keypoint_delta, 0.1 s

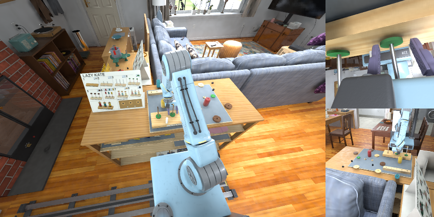R 50 649 467, 10 84 -53, 99 -3 15, 50. Base. Head -10 52. Camera 716, 0 79 62, 100 0 0

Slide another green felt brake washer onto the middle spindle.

R502483509501500500501500501 B500500500
